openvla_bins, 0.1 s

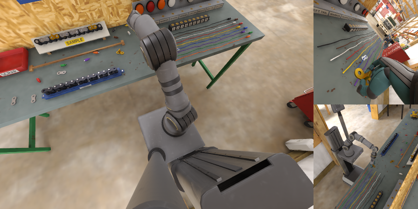R -7 -362 673, 0 37 93, 92 -37 15, 8, tips 15 24 91, 15 52 92, 5 37 53. Base. Camera 578, 0 -36 -93

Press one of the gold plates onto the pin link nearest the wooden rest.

119 133 130 128 125 120 0 128 128 128 128 128 128 128 128 128 128 128 128
